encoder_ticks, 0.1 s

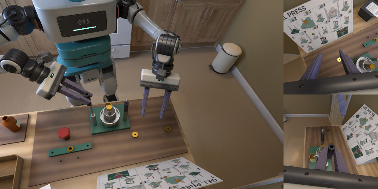R joints 61 62 -49 131 -94 59 5, 437 -86 284, 39 68 -62, 87 -50 0, 20. L joints 78 23 -46 83 -117 102 16, 605 115 299, 37 -22 -91, -51 -86 0, 58. Torso joints 382. Base. Camera 840 -124 860, -48 35 -81, 44 89 12
2744,2749,1496,3540,974,2718,2105,20,2940,2305,1519,2993,716,3212,2230,58,382,0,0,2048

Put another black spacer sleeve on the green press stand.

2742,2740,1494,3533,986,2717,2084,15,2940,2305,1520,2994,717,3212,2230,58,382,0,0,2048
